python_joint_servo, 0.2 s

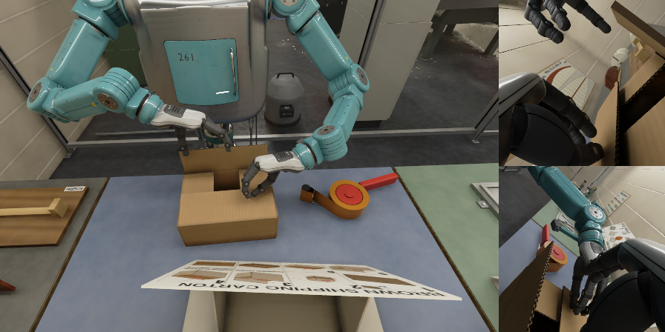R joints 51 31 -57 117 71 -57 -14, 383 21 219, 5 30 -95, 14 94 30, 96, tips 15 -12 123, 21 105 124, 4 106 125. L joints 23 43 -32 99 108 -44 -78, 456 129 135, 29 -51 -81, -16 81 -56, 8, tips 17 -36 124, 21 -58 126, 4 -58 125. Torso joints 380. Base. Camera 839 125 616, -70 0 -71, 2 100 -2
right.servo_j([0.892, 0.545, -0.987, 2.040, 1.243, -1.003, -0.245])
right.gripper.move(0.096)
right.move_thumb(0.015, -0.012, 0.123)
right.move_index(0.021, 0.105, 0.124)
right.move_middle(0.004, 0.106, 0.125)
left.servo_j([0.398, 0.751, -0.563, 1.721, 1.883, -0.774, -1.357])
left.gripper.move(0.008)
left.move_thumb(0.017, -0.036, 0.124)
left.move_index(0.021, -0.058, 0.126)
left.move_middle(0.004, -0.058, 0.125)
torso.move(0.380)
base.move(0.000, 0.000, 0.000)

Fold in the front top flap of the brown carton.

right.servo_j([0.787, 0.677, -0.913, 2.174, 1.283, -0.899, -0.259])
right.move_index(0.021, 0.106, 0.124)
left.servo_j([0.641, 0.697, -0.644, 1.546, 1.910, -1.018, -1.237])
left.gripper.move(0.011)
left.move_thumb(0.019, -0.032, 0.125)
left.move_index(0.021, -0.059, 0.125)
